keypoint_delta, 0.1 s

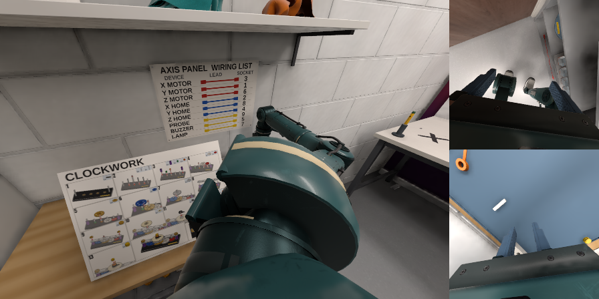R 171 451 610, 1 100 0, -4 1 -100, 33. L -284 647 -115, -8 99 9, 18 -7 98, 110. Base. Head -72 34. Camera 1311, 0 57 82, 100 0 0

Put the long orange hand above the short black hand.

R550514506505500499491500501 L500500500 B500500500 E501500
